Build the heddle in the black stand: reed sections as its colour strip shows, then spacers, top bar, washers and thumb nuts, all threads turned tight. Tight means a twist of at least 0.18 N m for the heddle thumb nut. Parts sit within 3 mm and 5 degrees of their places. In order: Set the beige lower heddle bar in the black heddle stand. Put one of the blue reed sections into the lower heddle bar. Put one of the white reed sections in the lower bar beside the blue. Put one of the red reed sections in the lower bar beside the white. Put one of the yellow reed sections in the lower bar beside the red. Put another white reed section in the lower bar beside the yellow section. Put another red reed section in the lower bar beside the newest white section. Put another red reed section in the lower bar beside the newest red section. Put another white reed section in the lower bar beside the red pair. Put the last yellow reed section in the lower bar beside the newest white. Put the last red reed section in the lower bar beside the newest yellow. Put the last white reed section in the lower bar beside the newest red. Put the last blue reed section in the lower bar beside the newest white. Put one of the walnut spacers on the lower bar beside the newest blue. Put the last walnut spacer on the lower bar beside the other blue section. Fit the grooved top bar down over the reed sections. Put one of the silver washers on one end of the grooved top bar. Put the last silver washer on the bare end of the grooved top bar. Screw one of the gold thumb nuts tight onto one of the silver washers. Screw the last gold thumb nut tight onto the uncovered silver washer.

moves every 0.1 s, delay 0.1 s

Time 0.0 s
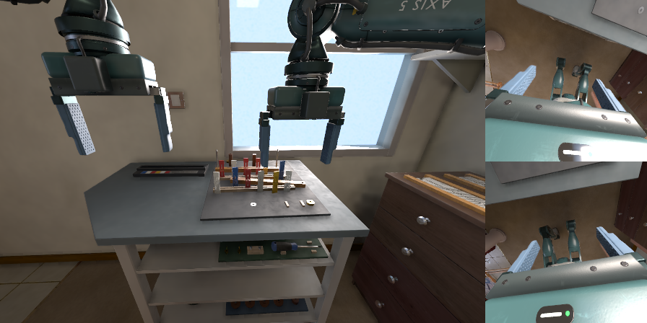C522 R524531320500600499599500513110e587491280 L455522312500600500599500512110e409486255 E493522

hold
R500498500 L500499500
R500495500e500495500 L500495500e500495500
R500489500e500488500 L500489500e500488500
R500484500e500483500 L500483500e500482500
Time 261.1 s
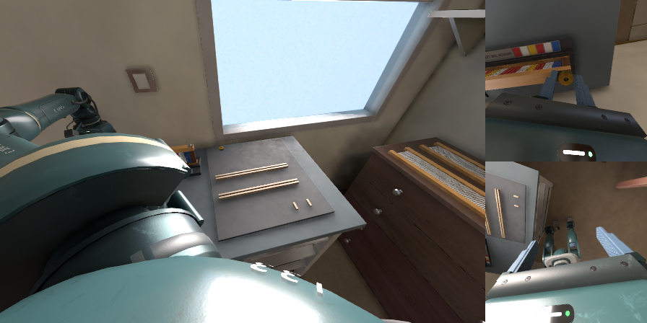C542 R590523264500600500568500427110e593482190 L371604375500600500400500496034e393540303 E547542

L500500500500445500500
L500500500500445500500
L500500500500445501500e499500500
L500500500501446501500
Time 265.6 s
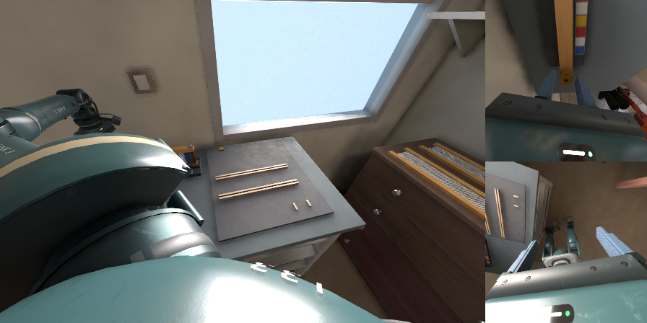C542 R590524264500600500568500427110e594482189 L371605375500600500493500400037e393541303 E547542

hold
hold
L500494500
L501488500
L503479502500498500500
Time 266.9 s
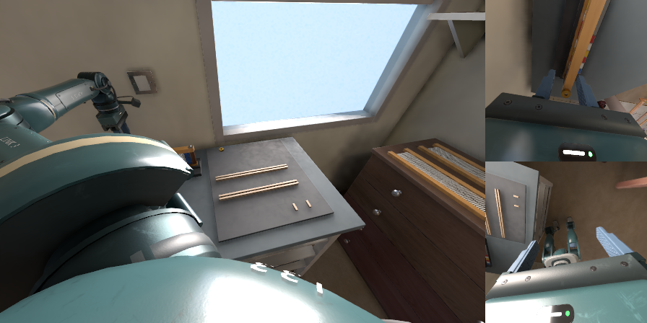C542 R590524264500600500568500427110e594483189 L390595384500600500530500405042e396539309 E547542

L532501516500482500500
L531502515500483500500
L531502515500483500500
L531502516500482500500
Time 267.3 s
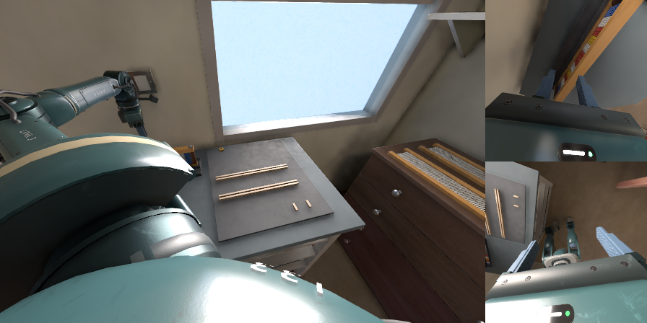C542 R590524264500600500568500427110e594483189 L404596391500600500554500416042e400538316 E547542

L532502516500482500500
L528501514500484500500e511506515
L524501512500486500500
L517501509501490500500
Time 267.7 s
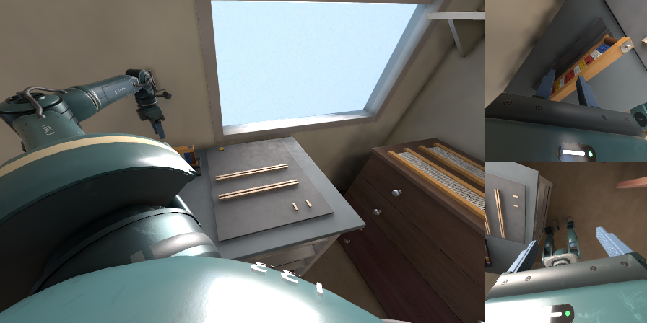C542 R590524264500600500568500427110e594482189 L416596397500600499573500431042e405540323 E547542

L510501505501494500500
L505500502
hold
hold
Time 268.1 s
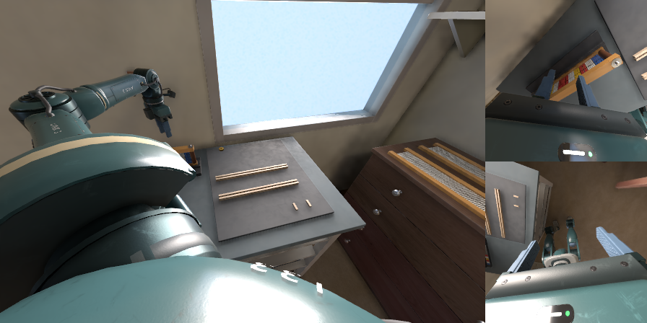C542 R590524264500600500568500427110e594482189 L419596398500600500576500435042e406540324 E547542

hold
B503498500
B511494500
B522487500
B534480499
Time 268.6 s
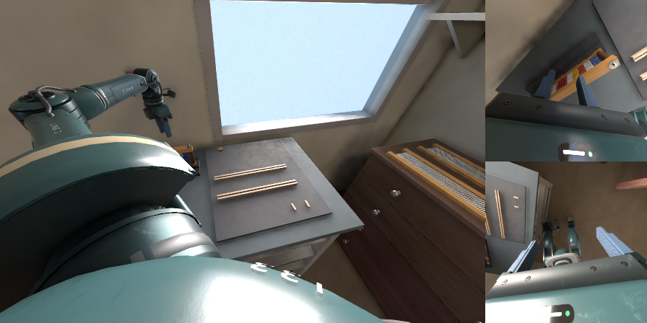C542 R590523264500600500568500427110e595483190 L419596398500600500576500435042e407540324 E547542

B543474499
B550470499
B554468499
B554468499
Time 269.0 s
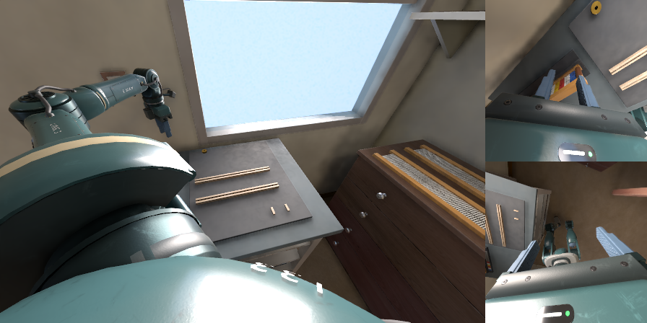C542 R590524264500600500568500427110e594482189 L419596398500600500576500435042e406540324 E547542

B551469499
B546472499
B539477499
B529483500
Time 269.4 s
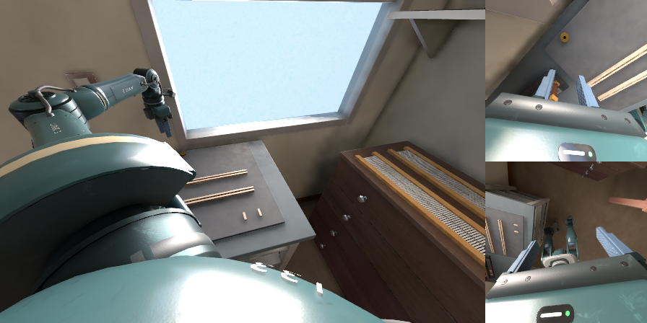C542 R590524264499600500568500427110e593482190 L419596398500600500576500435042e405540324 E547542

B518489500
hold
hold
hold
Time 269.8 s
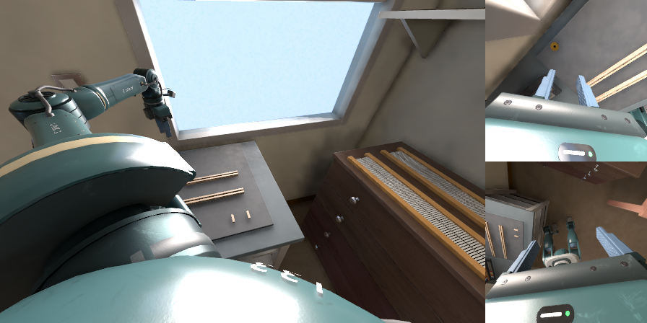C542 R590524264499600500568500427110e594483190 L419596398500600500576500435042e406540324 E547542

hold
hold
L501500500
hold
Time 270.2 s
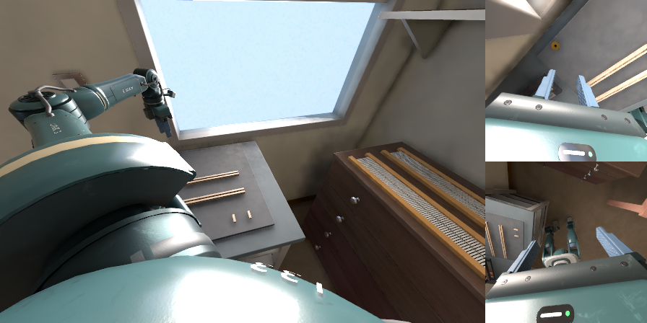C542 R590524264500600500568500427110e594482189 L419596398500600500576500435042e406540324 E547542

hold
hold
L500503501500498500500
L499507503500496500500
L497514507500493500500
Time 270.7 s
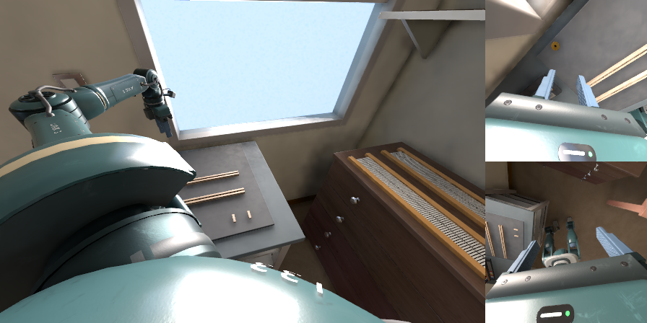C542 R590524264500600500568500427110e594482190 L419597399500600500577500436042e406540325 E547542

L496521510500489500500
L495527512500486500500
L495530513500484500500
L495531514501483500500
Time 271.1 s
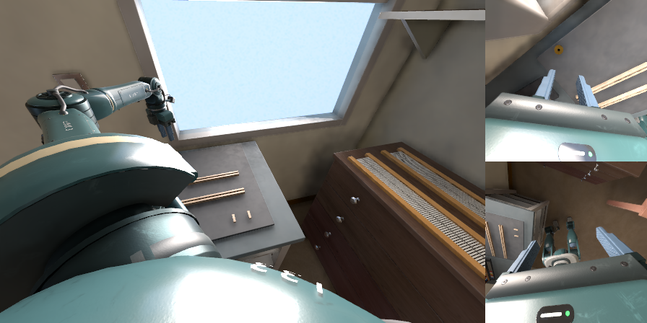C542 R590524264500600500568500427110e594482189 L417607403500600500587500451042e411541330 E547542

L495531514501484500500
L495531512500486500500
L496528509500489500500
L498522505501494501500
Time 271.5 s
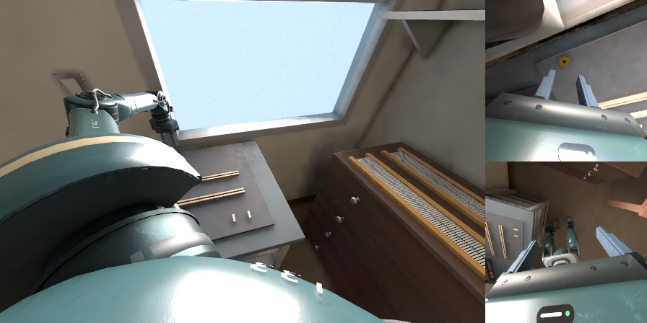C542 R590524264500600500568500427110e594482189 L415620408500600499596499471042e420545337 E547542

L499514502
L500507501500500500500
hold
L500500500
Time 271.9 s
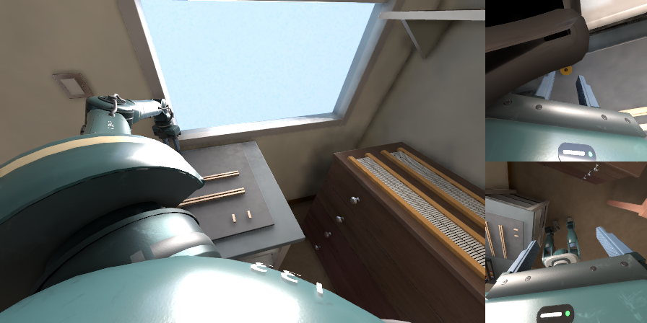C542 R590524264500600500568500427110e594482189 L415625410500600500597500475042e422547338 E547542

hold
hold
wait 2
L500504500
L500510500
